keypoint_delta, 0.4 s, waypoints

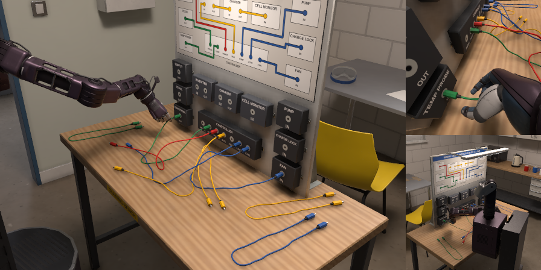R -150 683 1535, 32 73 60, 53 39 -76, 17, tips 13 19 104, 13 60 105, 5 37 61, -8 35 54, -17 33 50. Base. Camera 1568, 0 45 89, 100 0 0

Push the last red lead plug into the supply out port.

R443463419437493514446494536t500501500i500498500m500500501r500500501l500500500 B500500500
